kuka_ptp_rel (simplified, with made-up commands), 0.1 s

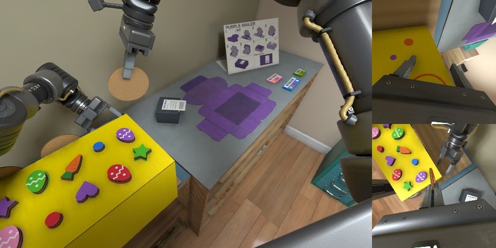R joints 122 9 -109 73 -59 45 -107, 582 -8 416, -4 40 -91, 100 9 -1, 3. L joints 89 1 -133 29 -48 84 -23, 624 82 177, -42 -62 -66, 37 -78 50, 85. Torso joints 757. Base. Head -18 47. Camera 126 -24 673, 65 -21 -73, -31 -95 0

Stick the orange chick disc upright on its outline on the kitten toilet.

R: PTP_REL {A1 -1.51, A2 -5.10, A3 -2.84, A4 -5.43, A5 2.13, A6 3.26, A7 -3.92}
R: GRIP(0.0)
L: PTP_REL {A1 -0.03, A2 0.00, A3 -0.06, A4 -0.06, A5 0.09, A6 0.07, A7 0.04}
